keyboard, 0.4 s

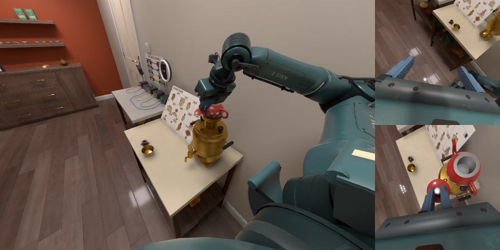R 63 214 417, -22 87 44, 90 0 44, 14. L -492 254 21, 11 70 71, 99 0 -16, 110. Base. Camera 601, 0 58 81, 100 0 0

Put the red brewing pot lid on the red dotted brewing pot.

R> d43 r23 w44 e19 x5
